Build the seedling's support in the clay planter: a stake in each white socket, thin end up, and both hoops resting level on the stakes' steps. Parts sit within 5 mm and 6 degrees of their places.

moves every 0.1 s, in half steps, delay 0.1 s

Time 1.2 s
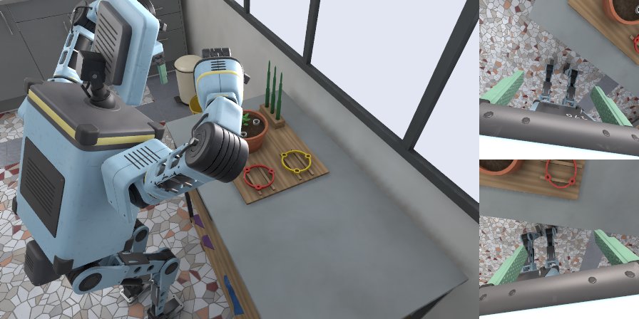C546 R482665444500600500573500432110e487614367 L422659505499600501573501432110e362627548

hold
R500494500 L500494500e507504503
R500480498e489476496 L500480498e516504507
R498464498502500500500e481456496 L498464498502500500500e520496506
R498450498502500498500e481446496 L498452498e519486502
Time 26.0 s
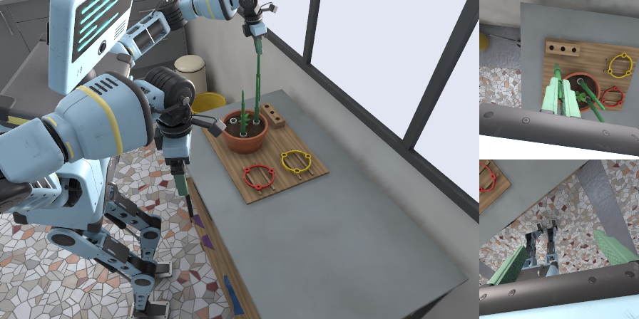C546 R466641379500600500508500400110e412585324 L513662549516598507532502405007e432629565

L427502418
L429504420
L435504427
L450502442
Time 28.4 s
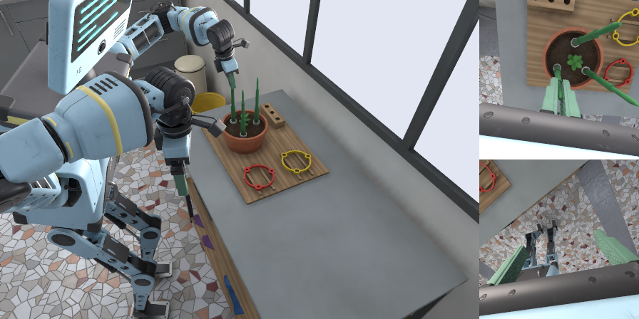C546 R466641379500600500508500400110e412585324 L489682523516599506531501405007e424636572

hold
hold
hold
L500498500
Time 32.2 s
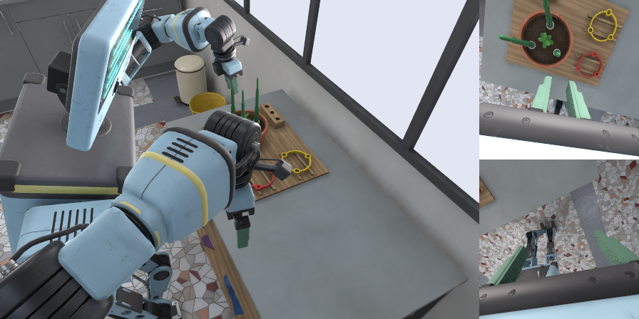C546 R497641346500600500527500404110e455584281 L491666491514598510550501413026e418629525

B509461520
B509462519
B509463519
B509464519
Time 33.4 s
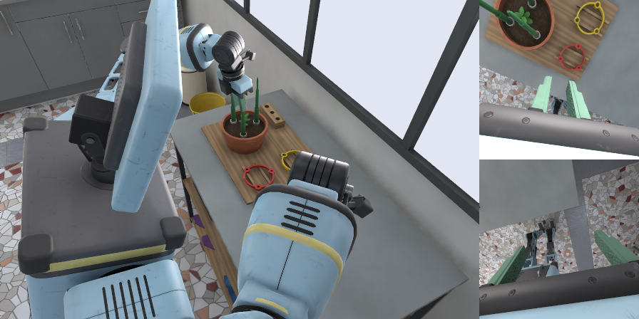C546 R525641325500600500542500409110e493584255 L497666468513599512562501422026e420629491

B503485508
B503488506
B502491505
B501494503
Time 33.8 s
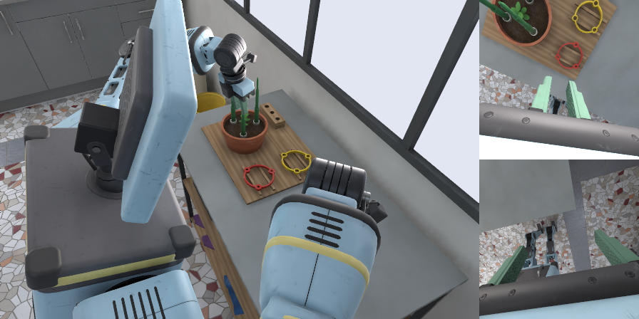C546 R529641323500600500543500410110e498584252 L498666465513599512564501423026e420629486

hold
hold
hold
hold
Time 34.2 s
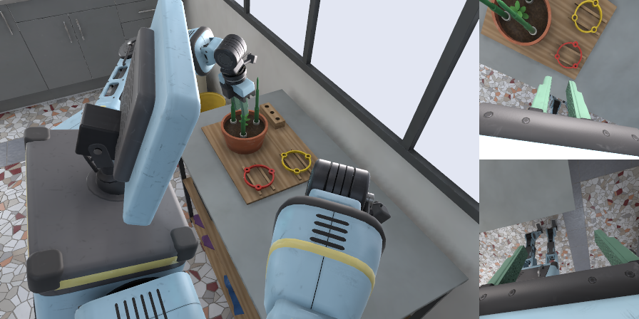C546 R529641322500600500543500410110e498584251 L498666465513599512564501423026e420629486

hold
hold
hold
hold
L507512503498494500504
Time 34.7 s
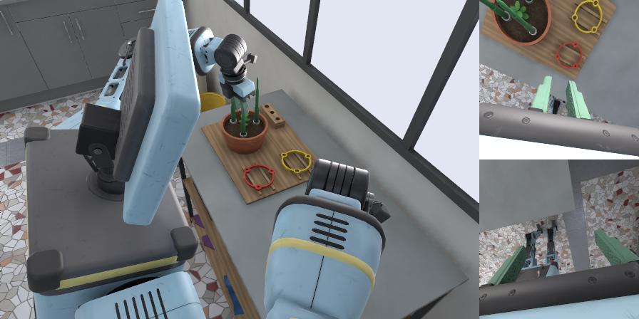C546 R529641322500600500543500410110e498584251 L498666465513599512564501423026e420629486

L517524503498486500500
L527540505498476500500
L534550508496470501500
L538556509494466501500
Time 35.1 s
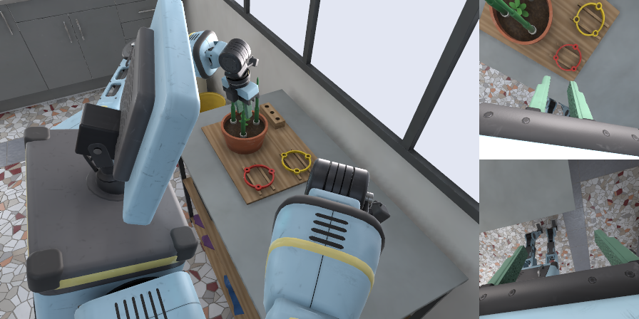C546 R529641322500600500543500410110e498584251 L502673466511599512573500432030e425632485

L540558508494464501500
L538560509496464501500
L540560508496464499500e535516491
L540560508494464499500e539514488
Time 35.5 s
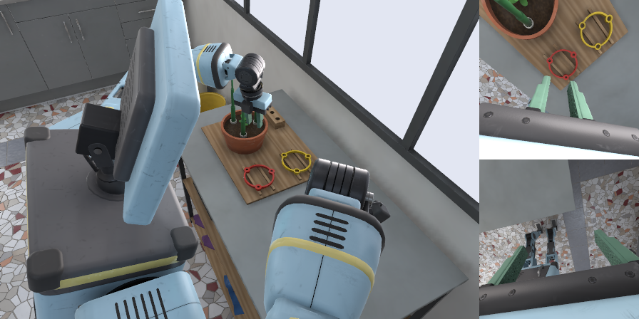C546 R529641323500600500543500410110e498584251 L510685468507599510589499454030e433636484

L538560509494464501500
L538562509496464501500
L540560508496464501500
L540558508496464499500
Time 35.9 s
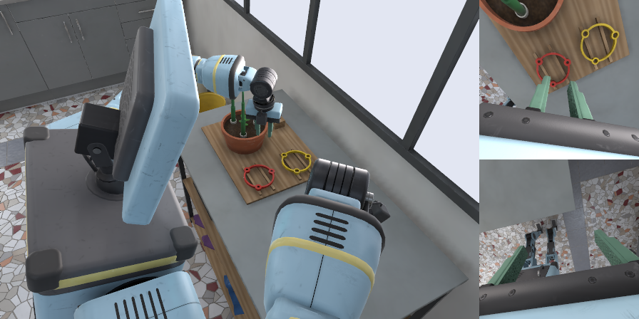C546 R529641323500600500543500410110e498584251 L519699470503600508598498480030e442641480

L540558508496464499500
L540560508494464501500
L540560507494464501500
L540560507496466499500
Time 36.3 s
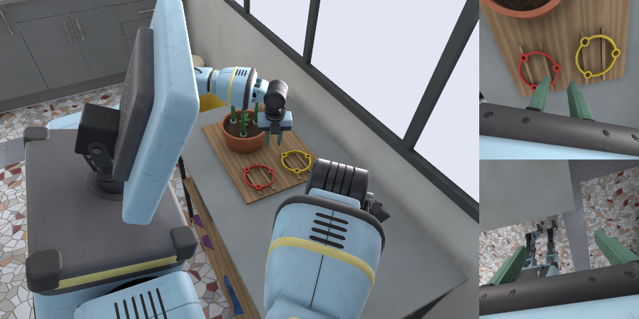C546 R529641323500600500544500410110e498584251 L527710471501600505600499504030e449646477

L540558508496466499500
L538556509496466501500e546528465
L536552505496468501500
L529540504498476498500
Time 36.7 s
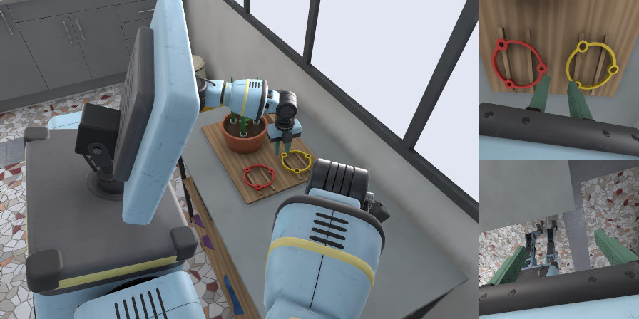C546 R529641323500600500544500410110e498585251 L536724473500600501594500533030e462655468

L519526504498484498500
L509514502500492500500
hold
hold
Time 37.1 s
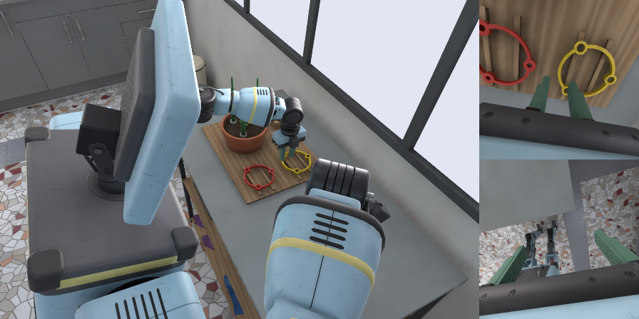C546 R529641323500600500543500410110e498585251 L540729474500600500590500543030e465658465

hold
L497518507500500500494
L496538511
L496548509
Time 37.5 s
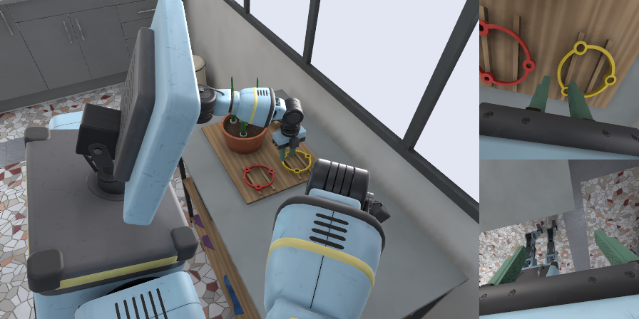C546 R529641322500600500543500410110e498585251 L539732475500600500590500543024e465660464

L497544507
L497540505
L498534502
L500520500
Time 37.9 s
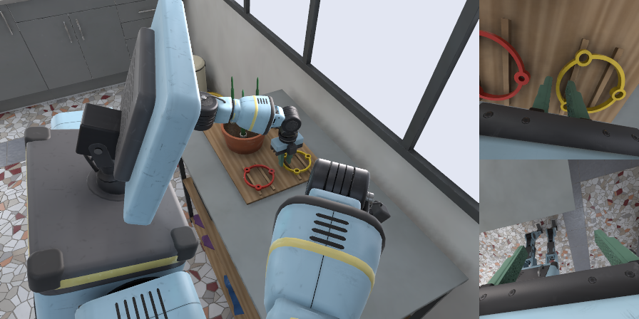C546 R529641323500600500543500410110e498585251 L538741476500600500591500542024e466665462

hold
L500500500
L500500500500500500476
hold
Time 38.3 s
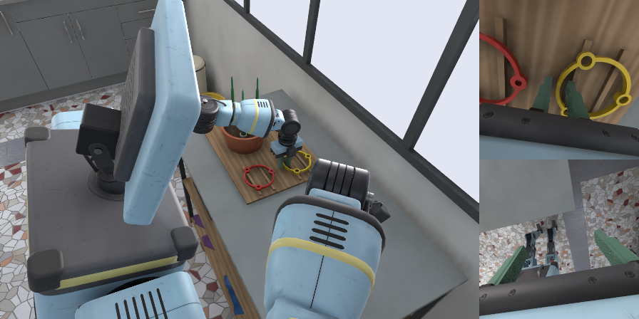C546 R529641323500600500543500410110e498585251 L539743476500600500591500542022e466665461

hold
hold
hold
hold
L500482500
